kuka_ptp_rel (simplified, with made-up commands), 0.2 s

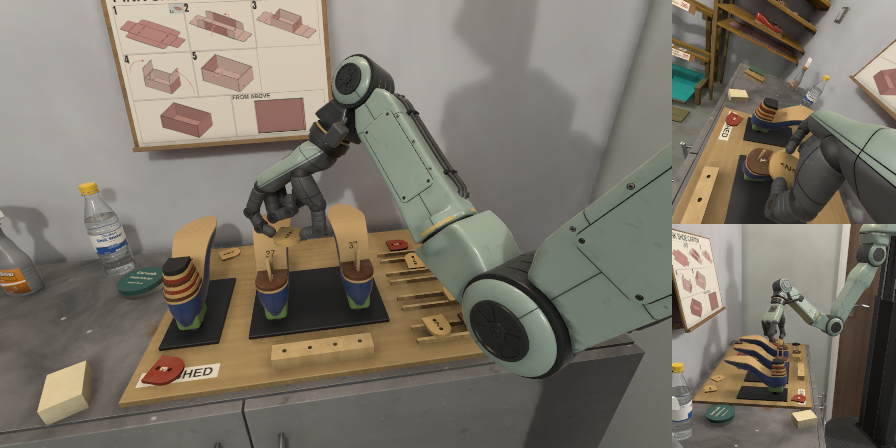R joints -2 23 108 30 -105 -26, 609 137 171, -9 8 -99, 71 71 -1, 28, tips 22 24 129, 22 88 131, 8 54 76, -14 51 68. Torso joints 643. Base. Camera 144 282 423, 80 -41 -43, -47 -88 -5

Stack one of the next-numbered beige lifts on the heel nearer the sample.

PTP_REL {A1 -2.37, A2 1.49, A3 -3.90, A4 2.72, A5 -0.66, A6 -5.50}
GRIP(12.0)
